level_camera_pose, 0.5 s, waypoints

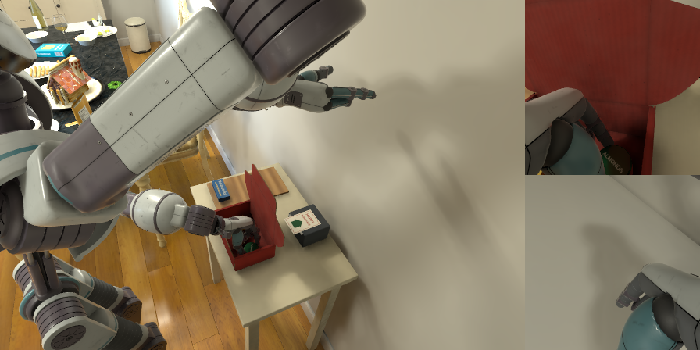R 207 358 695, 85 3 53, 53 0 -85, 83, tips 21 -14 152, 22 125 154, 8 55 93. L -15 987 663, 35 91 -22, -56 1 -83, 31, tips 21 -23 153, 22 -92 155, 9 -55 79. Camera 1015, 2 69 73, 100 -3 0
R552589424585503553553500415083t500500500i500500500m500500500 L496747416535591478444501417031t500500500i500500500m500500500

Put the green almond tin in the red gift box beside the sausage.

Ri500504498 L496747416535591477444501417038t500506500i500494500m500501504
